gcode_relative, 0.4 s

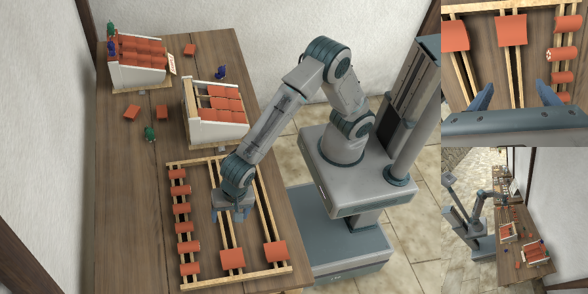R 525 227 100, 7 0 -100, 100 -6 7, 80. Base. Camera 690 795 1169, -14 -60 -79, -97 23 1

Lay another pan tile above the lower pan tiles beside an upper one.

G91 G1 X11.2 Y73.8 Z-23.5 A-0.1 B3.6 C0.0 S79.8
